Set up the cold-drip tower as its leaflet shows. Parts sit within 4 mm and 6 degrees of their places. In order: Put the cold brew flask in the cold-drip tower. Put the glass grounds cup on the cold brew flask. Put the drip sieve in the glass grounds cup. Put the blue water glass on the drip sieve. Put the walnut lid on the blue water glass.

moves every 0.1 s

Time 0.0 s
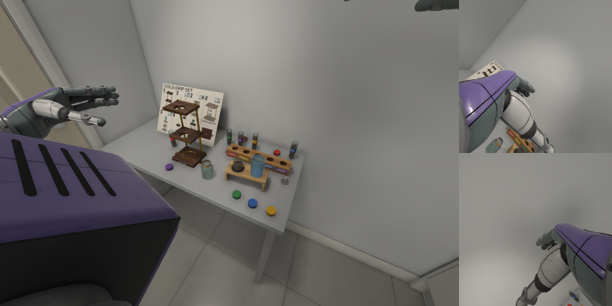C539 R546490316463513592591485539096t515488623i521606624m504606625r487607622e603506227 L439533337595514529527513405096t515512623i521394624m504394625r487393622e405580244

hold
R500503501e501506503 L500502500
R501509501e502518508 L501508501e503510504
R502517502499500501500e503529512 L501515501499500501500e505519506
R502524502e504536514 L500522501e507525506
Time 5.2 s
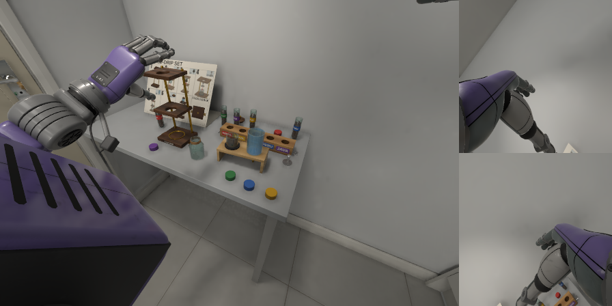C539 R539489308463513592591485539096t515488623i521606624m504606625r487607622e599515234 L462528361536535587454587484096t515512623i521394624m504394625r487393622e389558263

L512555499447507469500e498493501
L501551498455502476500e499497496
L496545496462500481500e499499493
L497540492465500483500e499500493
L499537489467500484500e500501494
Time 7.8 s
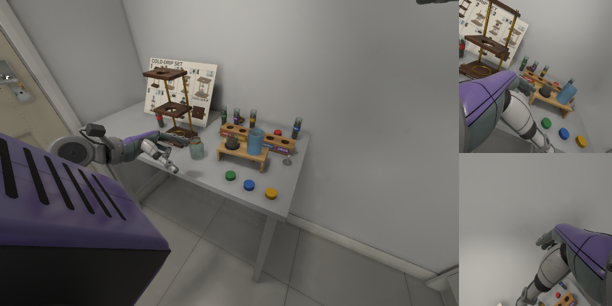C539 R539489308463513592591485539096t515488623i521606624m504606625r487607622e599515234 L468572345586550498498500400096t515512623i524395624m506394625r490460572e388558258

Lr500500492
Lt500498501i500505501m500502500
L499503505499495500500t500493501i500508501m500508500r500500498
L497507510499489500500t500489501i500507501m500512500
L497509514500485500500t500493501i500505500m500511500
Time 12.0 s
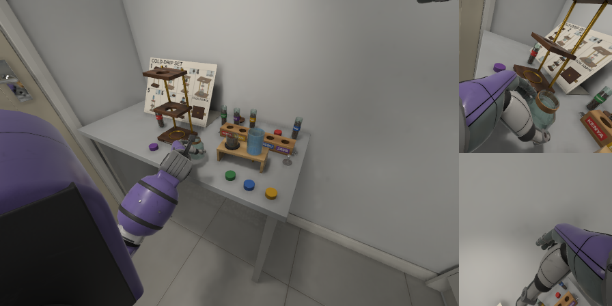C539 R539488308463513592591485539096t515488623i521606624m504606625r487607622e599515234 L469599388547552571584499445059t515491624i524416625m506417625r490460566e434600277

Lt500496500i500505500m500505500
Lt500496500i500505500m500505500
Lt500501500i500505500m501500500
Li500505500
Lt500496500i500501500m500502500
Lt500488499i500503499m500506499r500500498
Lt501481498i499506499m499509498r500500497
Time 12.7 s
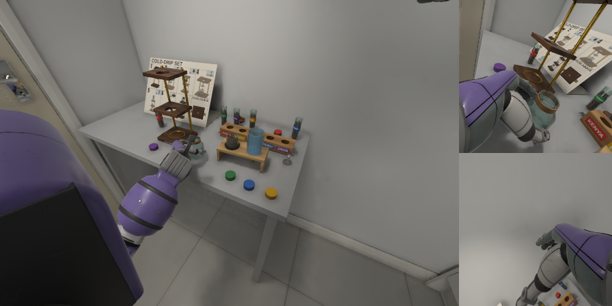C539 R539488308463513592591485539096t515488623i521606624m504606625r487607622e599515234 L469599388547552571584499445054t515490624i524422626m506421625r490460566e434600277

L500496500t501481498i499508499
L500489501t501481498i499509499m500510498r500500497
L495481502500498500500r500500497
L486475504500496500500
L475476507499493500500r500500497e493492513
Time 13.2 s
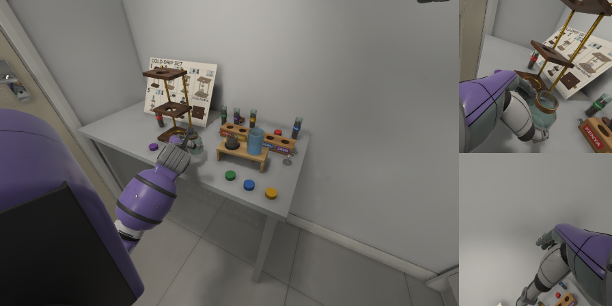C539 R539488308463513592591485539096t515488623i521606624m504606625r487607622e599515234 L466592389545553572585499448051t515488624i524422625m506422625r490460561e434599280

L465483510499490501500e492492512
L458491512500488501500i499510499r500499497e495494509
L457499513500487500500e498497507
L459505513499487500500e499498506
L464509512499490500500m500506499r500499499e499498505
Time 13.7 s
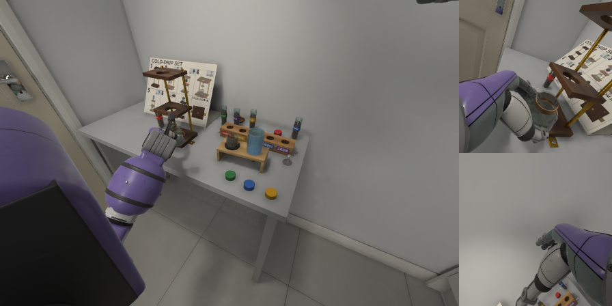C539 R539489308463513592591485539096t515488623i521606624m504606625r487607622e599515234 L445589396529554579594499466050t515488624i524422625m507424625r490459557e431596285

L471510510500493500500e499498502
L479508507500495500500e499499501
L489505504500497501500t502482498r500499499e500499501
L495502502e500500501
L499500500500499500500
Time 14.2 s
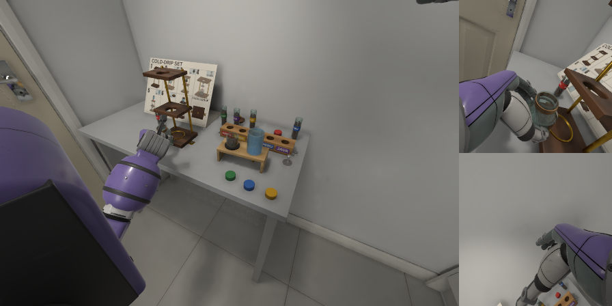C539 R539489308463513592591485539096t515488623i521606624m504606625r487607622e599515234 L435592399522554581596500473050t515488624i524422626m507423625r490458556e431596286

hold
hold
L503499510497500500500
L506499521494500500500
L508498528495500500500
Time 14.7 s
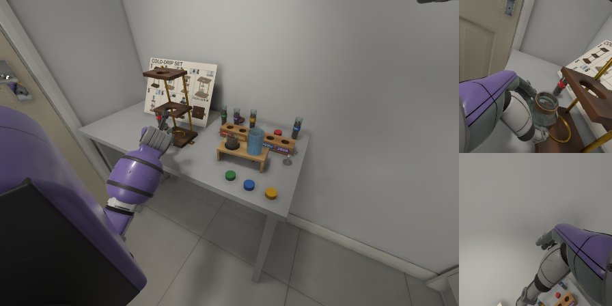C539 R539488308463513592591485539096t515488623i521606624m504606625r487607622e599515235 L436592403522558579597498474050t515488624i524422626m507423625r490457556e433594291

L508499529497500500500t503482497r500499500
L508498529e508486526
L508499527
L506499521
L504501514
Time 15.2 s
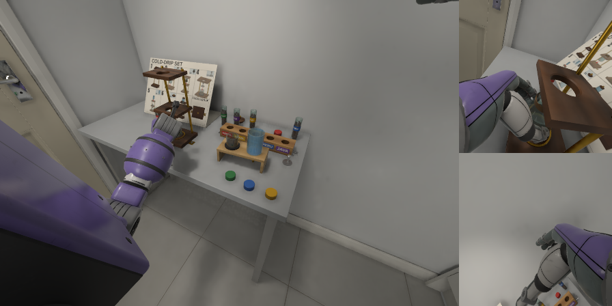C539 R539489308463514592591485539096t515488623i521606624m504606625r487607622e599515234 L440592417522560577597497474050t516488624i524421626m507423625r490456556e438588304

L502504507
L501507503
L501505501
hold
hold
L500500500
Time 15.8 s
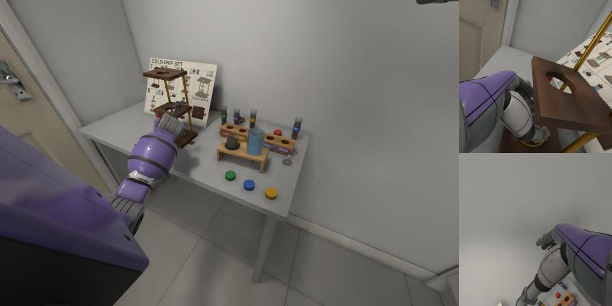C539 R539489308463513592591485539096t515488623i521606624m504606625r487607622e599515235 L441594420522559577597498474050t516488624i524421626m507423625r490456556e439587305

L500498500499500500500
L500497499498500501500
L499497497496500502500
L499499497496500502500
L499500497496500502500
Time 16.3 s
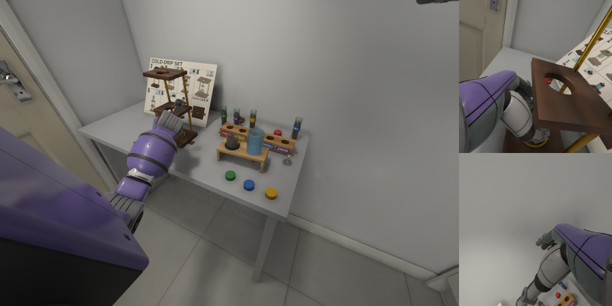C539 R539489308463513592591485539096t515488623i521606624m504606625r487607622e599515234 L440593419521563574597499474050t516488624i524421626m507423625r490456556e439586306

L500501498
L500501499499500501500t500482498
L500501500
hold
hold
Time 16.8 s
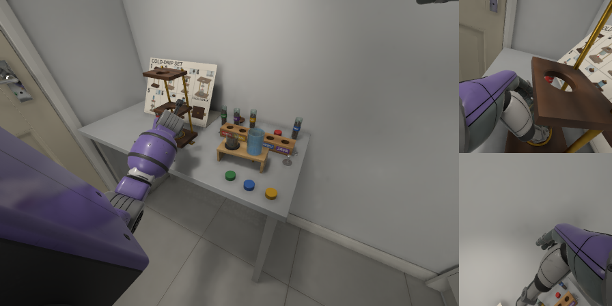C539 R539489308463513592591485539096t515488623i521606624m504606625r487607622e599515234 L440594418520566573597500474050t515488624i524421626m507423625r490456556e439586307

Lt501491499i500505499m500503499
Lt501500500i500500501m500501500
Lt500501500i500499500m500499500
Lt500501500i500498500m500498500
Lt500502500m500497500
Lt500502500i500497500m500497500
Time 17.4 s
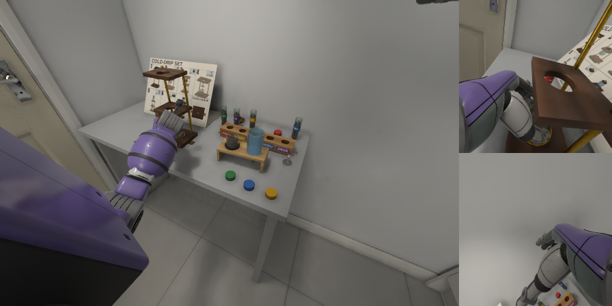C539 R539489308463513592591485539096t515488623i521606624m504606625r487607622e599515234 L440594418520566573597499474055t515490624i524419626m507421625r490456556e439586307

Lt500507500i500492500m500490500r500502504
Li500491500m500490500r500503506
Lr500503507
Lr500501505
Lr500500504
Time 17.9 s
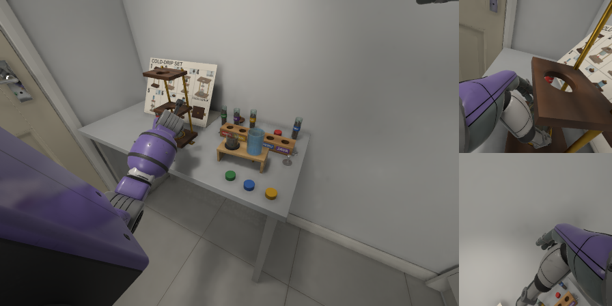C539 R539489308463513592591485539096t515488623i521606624m504606625r487607622e599515234 L440593418520566573597499474071t515497624i524410626m507410625r490460563e439586307

Lr500500503
L498500495
L496499486
L494498477
L492497470e485510477
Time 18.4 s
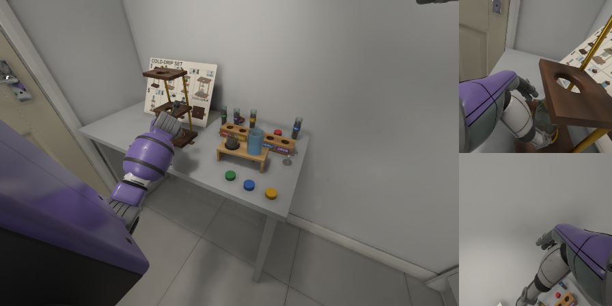C539 R539489308463513592591485539096t515488623i521606624m504606625r487607622e599515234 L439593413520565573597500474072t515497624i524410626m507410625r490460566e436588302

L492497471e485509478
L494497476e489507482
L496499485e494504489
hold
L500500499
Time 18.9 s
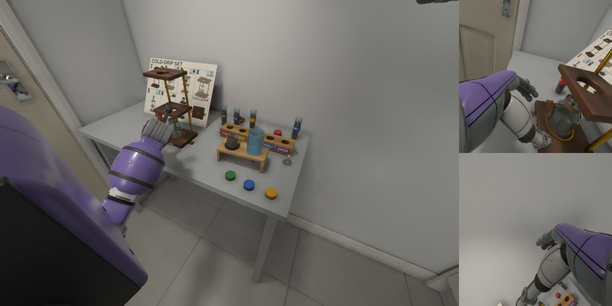C539 R539489308463513592591485539096t515488623i521606624m504606625r487607622e599515235 L436592402520565573597499475072t515497624i524410626m507410625r490460566e431592294

hold
hold
L508498496501503499500t500496500i500503500m500503500
L518495491503506498500t500494501i499501500
L530493485505509497500t500497500m500502500
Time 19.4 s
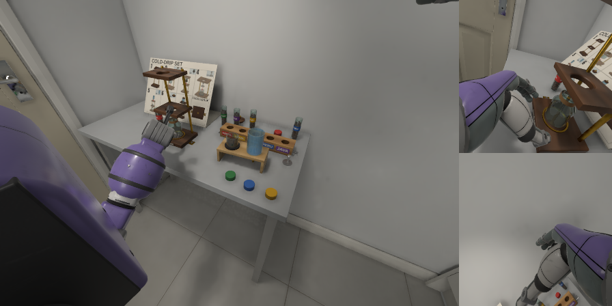C539 R539489308463513592591485539096t515488623i521606624m504606625r487607622e599516234 L441590400525563574595499469066t515493625i524411626m507413625r490460566e432593293

L539491481506511497500t500497500m500501500e501509484
L544489478506513496500t500492500i500504500m500504500r500500498e500509483
L546489477507514496500t499500500i501499500m500501500r500500501e501508483
L546489478507515496500t500502500i501502500r500500501
L546489478507515496500r500500501
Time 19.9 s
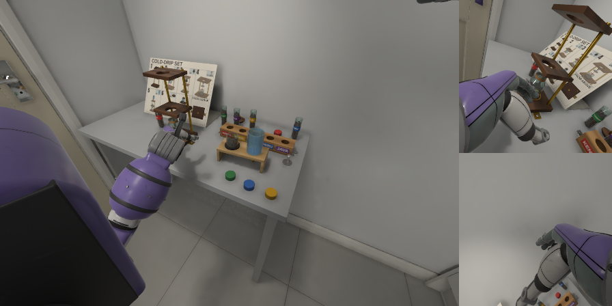C539 R539489308463513592591485539096t515488623i521606624m504606625r487607622e599515234 L466584388546552572585498447063t515492625i524412626m507414625r490460566e433597284

L546489478507515495500
L546489478507514495500e503505489
L544490479507514496500e502504491
L539491482506513496500e503503493
L530493486504510497500e503502495
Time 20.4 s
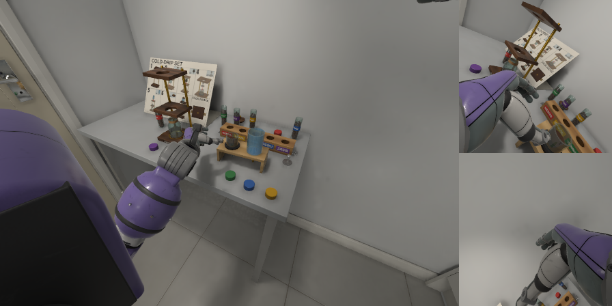C539 R539488308463513592591485539096t515488623i521606624m504606625r487607622e599515235 L489578377566540564569499428064t515493624i524413626m507414625r490460566e435600278

L520495491503506498500e502501497
L509498496
hold
hold
hold
L505504505
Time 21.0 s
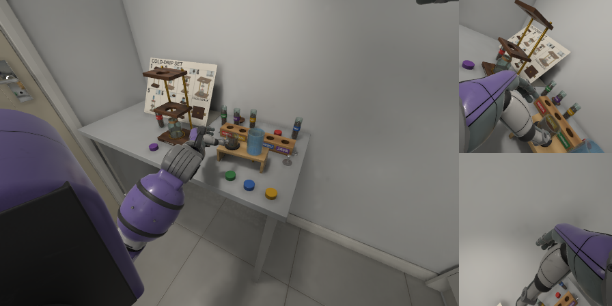C539 R539489308463513592591485539096t515488623i521606624m504606625r487607622e599515235 L493578376569538562567500426064t515493624i524413626m507414625r490460566e436600278

L511509510500501500500
L516512513
L517514515
L516513514
L514511512
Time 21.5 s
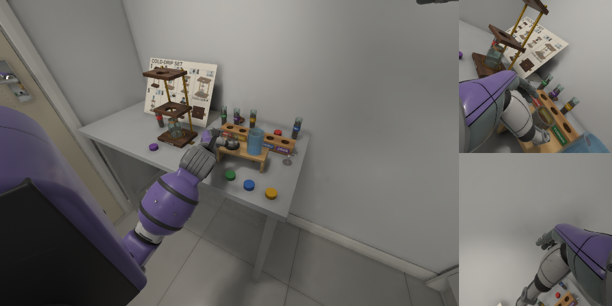C539 R539489308463514592591485539096t515488623i521606624m504606625r487607622e599515234 L501584383569538561566500425064t515493624i524413626m507414625r490460566e443602281

L511508509e509500506
L508506507e505500505
L504503504
hold
L500500500
hold
Lt500497500i500502500m500503500
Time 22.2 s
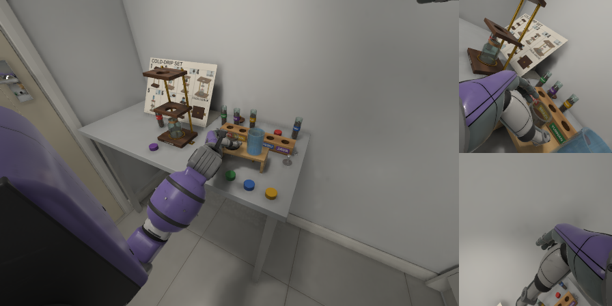C539 R539489308463513592591485539096t515488623i521606624m504606625r487607622e599515234 L504586385569538562566500425064t515493624i524413626m507414625r490460566e446602283

Lt500495500i500504500m500505500
hold
Lt500496500i500504500m500505500
Lt500496500i500505500m500505500
Lt500496500m500505500
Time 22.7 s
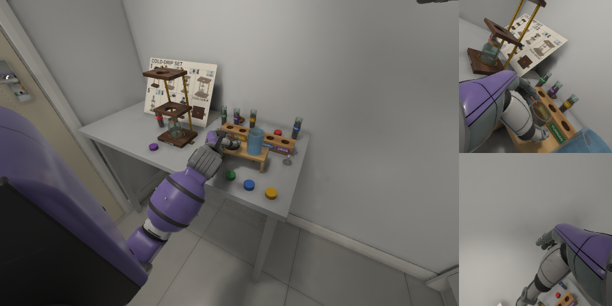C539 R539489308463513592591485539096t515488623i521606624m504606625r487607622e599515235 L504586385569538561566500425051t515487624i524420626m507422625r490460566e446602283

Lt500496500i500505500m500505500
Lt500501500i500506500m500505500
Li500506500m500505500
Li500506500m500505500
Li500506500m500499500
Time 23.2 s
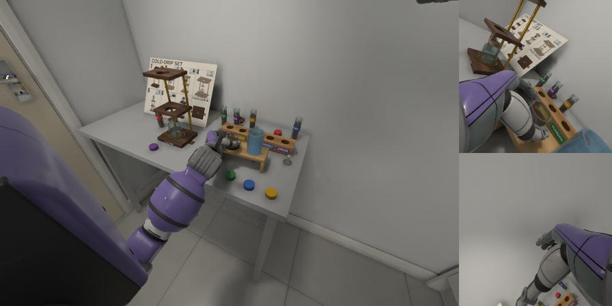C539 R539489308463513592591485539096t515488623i521606624m504606625r487607622e599515234 L504586385569538562566500425044t515487625i524428626m507428626r490460566e446602283

Li500507500m500498500
Li500504500
Lt500492499i499504499m500505499r500500499
Lt501484498i499506498m499509498r500500497
Lt501479497i498509497m499511497
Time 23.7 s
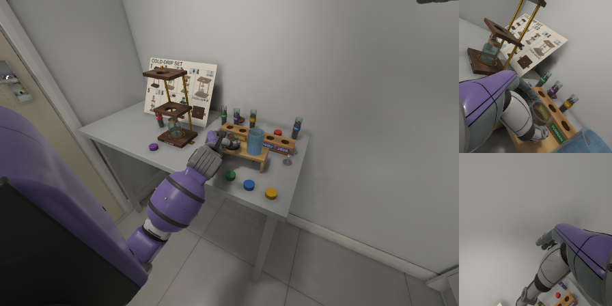C539 R539489308463513592591485539096t515488623i521606624m504606625r487607622e599515234 L504586385569538561566500425041t515486624i524431626m506429625r490460564e446602283

L500499500t501481498m499508498r500500497
L499490500t501481497i499510497m500509497r500500497
L499480500m500509498
L500471500i499510498r500500497
L500467500e502493518
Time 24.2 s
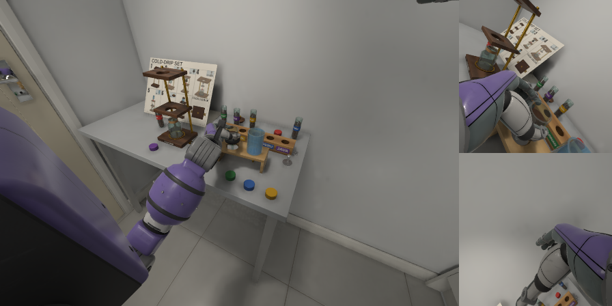C539 R539489308463513592591485539096t515488623i521606624m504606625r487607622e599515234 L504577385569538562566500425040t514485624i524431625m506430625r490460560e447601286

L494465502500499500500t502481497r500499497e499491520
L486466503500497500500e497490519
L470472506500495500500e490491513
L456480509500493500500r500499498e483493507
L450487510499492500500e480493503
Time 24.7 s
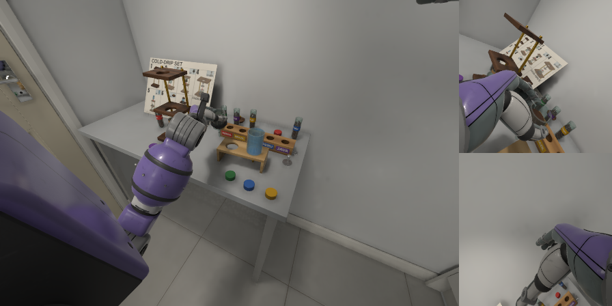C539 R539489308463513592591485539096t515488623i521606624m504606625r487607622e599515234 L489563389564538567572500431040t514485624i524431626m506430626r490458557e443596294

L449487510500491500500e481493502
L448487510500490501500e482492502
L449487510500491501500e484492503
L449487511500491500500e484492503
L449487511499491500500e485491504
